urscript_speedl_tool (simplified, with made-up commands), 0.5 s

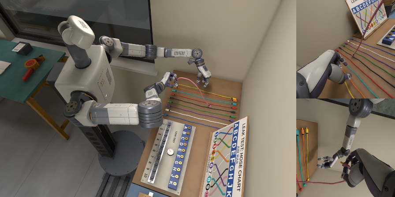R 109 930 794, 90 40 15, -7 -20 98, 1, tips 18 37 103, 19 59 109, 6 46 63, -10 43 55, -22 42 50. L 291 1095 890, -17 95 -28, -73 7 67, 16, tips 15 -25 125, 15 -68 126, 6 -44 74, -9 -40 66, -22 -39 60. Base. Camera 1203, -7 81 58, 100 8 0

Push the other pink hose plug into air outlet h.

right: speedl(in_tool([0.000, 0.000, 0.000, 0.00, 0.00, 0.00]), a=5)
right: rq_move(254)
right: set_thumb([0.000, 0.000, 0.000])
right: set_index([0.000, 0.000, 0.000])
right: set_middle([0.000, 0.000, 0.000])
right: set_ring([0.000, 0.000, 0.000])
right: set_little([0.000, 0.000, 0.000])
left: speedl(in_tool([0.012, -0.119, 0.059, 0.52, -0.42, -0.01]), a=5)
left: rq_move(213)
left: set_thumb([0.000, 0.000, 0.000])
left: set_index([0.000, 0.000, 0.000])
left: set_middle([0.000, 0.000, 0.000])
left: set_ring([0.000, 0.000, 0.000])
left: set_little([0.000, 0.000, 0.000])
set_base([0.000, 0.000, 0.000])
